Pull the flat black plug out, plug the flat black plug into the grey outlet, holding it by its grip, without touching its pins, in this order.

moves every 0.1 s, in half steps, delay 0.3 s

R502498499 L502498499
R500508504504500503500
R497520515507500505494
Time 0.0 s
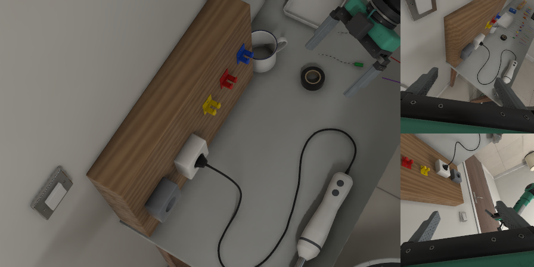C567 R528770389434563459549494413110e611809444 L434789295507566575600494496110e471811194

R492540531515498510500
R487560548522496516493
R483574558526496520500
R481580564529498521495
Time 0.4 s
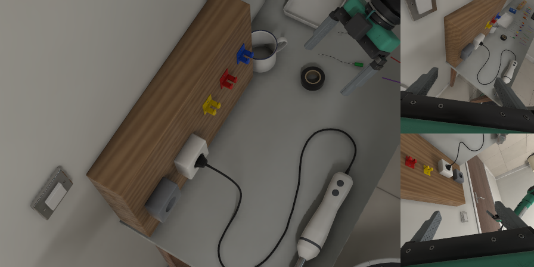C567 R527774393432562462550501413104e613815442 L434789295507566575600494496110e470811194

R480584565532498522500
R478584566533496524495
R475584560533496524500
R473582552532498522494
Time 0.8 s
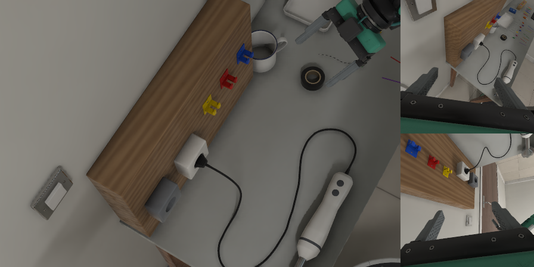C567 R523789405425559471550523416093e617830434 L434789295507566575600494496110e471811194

R473578539532498522500e522564425
R471574526533498524495e517560425
R467570510533496524500e516554426
R464568496533496524495
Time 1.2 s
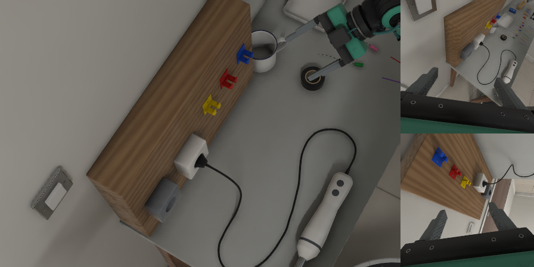C567 R518808418416551482546550427082e625847418 L434789295507566575600494496110e470811194

R461564482533498524500
R459562469531498524494
R456558455530496523500
R453556441532496522495
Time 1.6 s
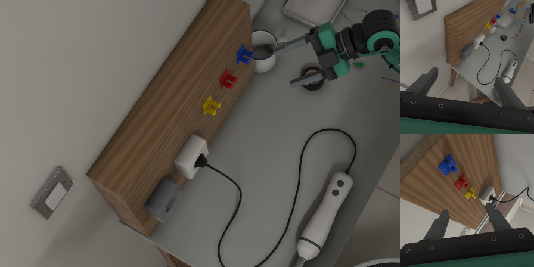C567 R510823419409540491537573443072e629859402 L434789295507566575600494496110e470811194

R452552430532496522500
R452548421530496523495e495528421
R452548417528496524500
R454546416530496523496
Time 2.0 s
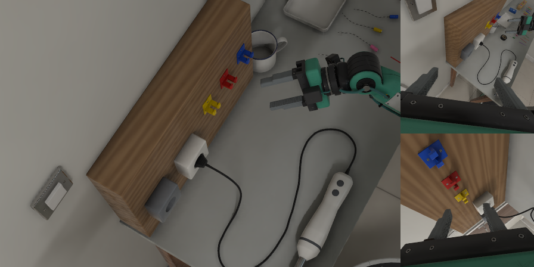C567 R498838407403524496524591466061e630868382 L434789295507566575600494496110e470811194

R456546421529498521500
R459542427525498518500
R468532440519496515500
R479522459515496510500
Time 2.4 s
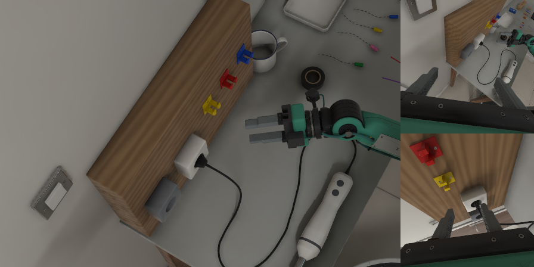C567 R489847391401510497510598486052e629871371 L434789294507566575600494496110e471811194

R490512481508498507500
R498504492
hold
hold
